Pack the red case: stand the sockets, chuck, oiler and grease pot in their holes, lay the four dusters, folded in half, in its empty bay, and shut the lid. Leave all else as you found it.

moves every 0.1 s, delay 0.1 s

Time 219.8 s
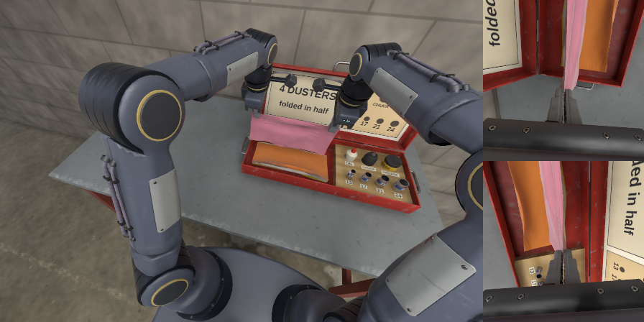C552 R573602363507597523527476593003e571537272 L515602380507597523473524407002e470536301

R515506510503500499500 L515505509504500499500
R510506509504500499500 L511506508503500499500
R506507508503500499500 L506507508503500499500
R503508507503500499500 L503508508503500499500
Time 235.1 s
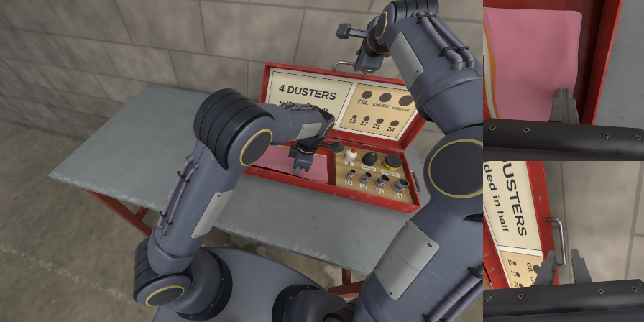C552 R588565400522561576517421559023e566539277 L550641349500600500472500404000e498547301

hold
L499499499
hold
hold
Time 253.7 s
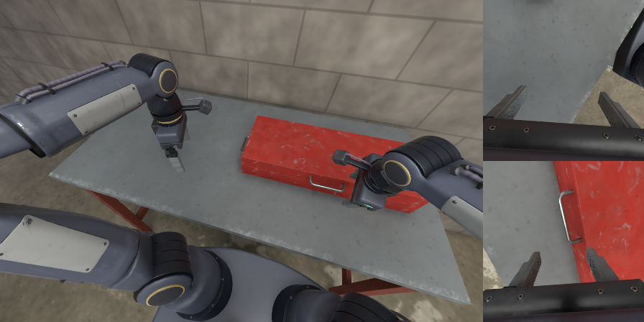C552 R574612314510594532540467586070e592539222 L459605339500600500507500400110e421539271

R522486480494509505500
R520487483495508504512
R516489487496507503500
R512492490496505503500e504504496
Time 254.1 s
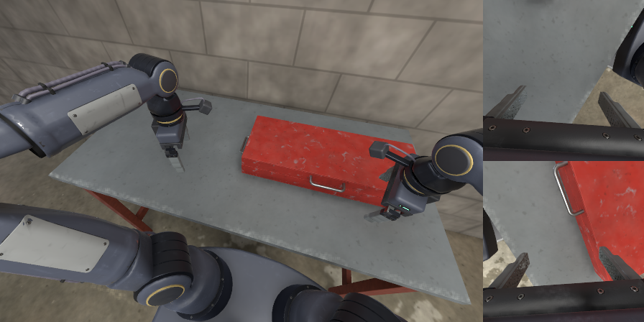C552 R585605305505598521556480581110e595543215 L459605339500600500507500400110e421539271

R506496494
R501499498500501500500
hold
hold
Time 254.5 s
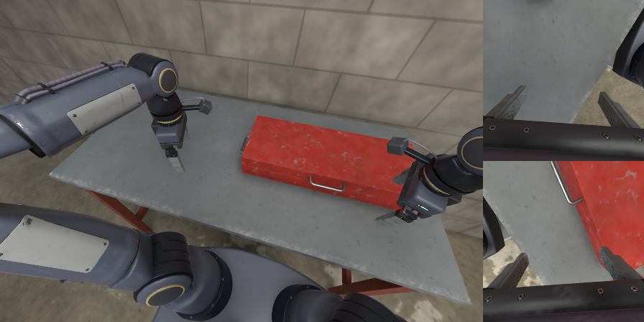C552 R589603302503598517560484579110e596544214 L459605339500600500507500400110e421539271

hold
hold
R500500500
hold
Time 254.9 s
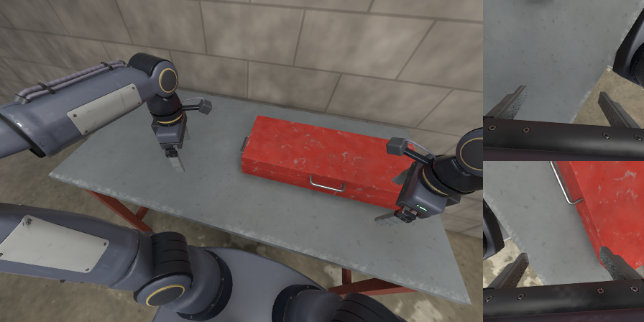C552 R588603302504598518560484578110e596544214 L459605339500600500507500400110e421539271

hold
hold
hold
hold
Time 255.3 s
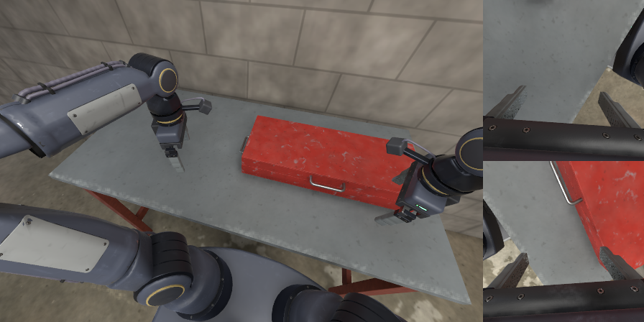C552 R588603302504598518560484578110e596544214 L459605339500600500507500400110e421539271

done
